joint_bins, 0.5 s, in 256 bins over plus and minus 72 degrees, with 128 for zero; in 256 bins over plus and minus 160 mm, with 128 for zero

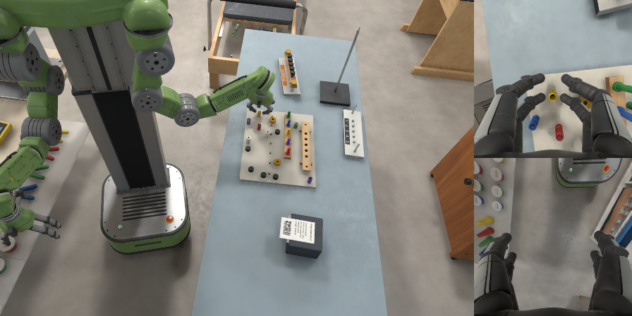R joints 11 -30 72 72 119 149 18, 422 -263 62, 0 0 -100, 0 100 0, 126, tips 18 -74 147, 18 74 147, -18 74 147, -18 -74 147. L joints 96 -17 52 79 115 130 -82, -34 600 51, -31 14 -94, 41 91 0, 25, tips 18 20 146, 18 -21 147, -18 -20 147, -18 20 146. Torso joints 689. Base. Camera 968 256 1143, -56 14 -82, 18 98 5

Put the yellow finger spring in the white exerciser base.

128 128 128 128 128 128 128 255 128 128 128 128 128 128 128 128 128 128 128 128 128 128 127 128 129 126 129 29 128 124 128 128 133 128 128 132 128 128 125 128 128 128 128 128
